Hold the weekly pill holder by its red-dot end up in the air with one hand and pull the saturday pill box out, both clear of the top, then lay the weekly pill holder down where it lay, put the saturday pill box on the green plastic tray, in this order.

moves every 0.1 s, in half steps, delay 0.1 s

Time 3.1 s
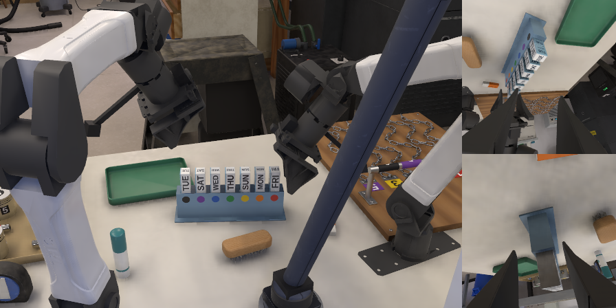C530 R529634463438579498503500400059 L474601452540582541466472590052

L547492503514538502500
L543494501514534502500
L539494501513530501500
L532494501511524500497
L522496501506518501497
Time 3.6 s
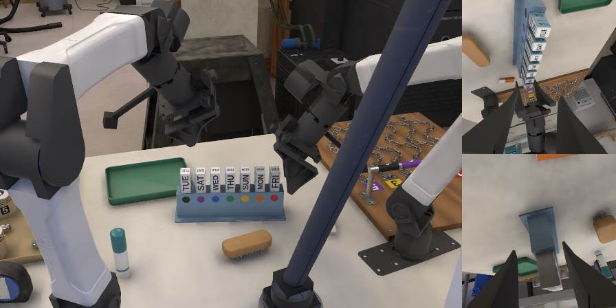C530 R529634463438579498503500400059 L484600452550578538491461592052

L511498500503510499497
hold
hold
L502500501500500500500
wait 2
R480510496505496504500
R462522492508494508500
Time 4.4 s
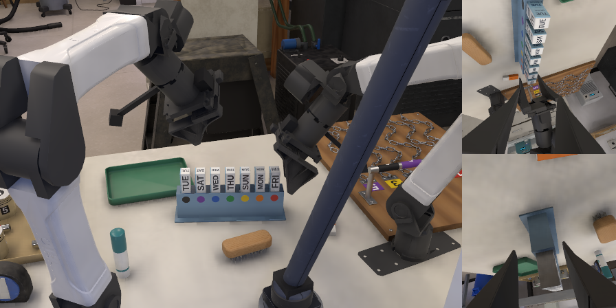C530 R529634463438579498503500400059 L486599452552577536497460591049

R452534495507496509500
R451542497504498506500
R460540498
R468534497
R483520499
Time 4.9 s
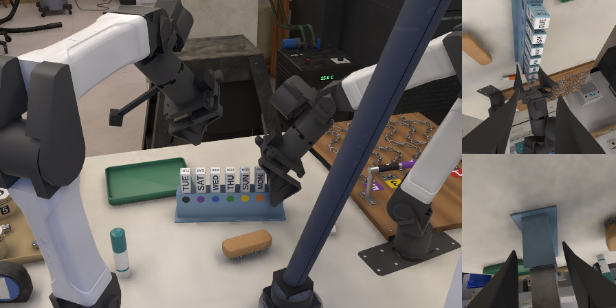C530 R519641462435576499506504400059 L486599452552577536497460591049

R494510499
hold
R503504499501500498460
R503504499501500498460
R503506497499500497460
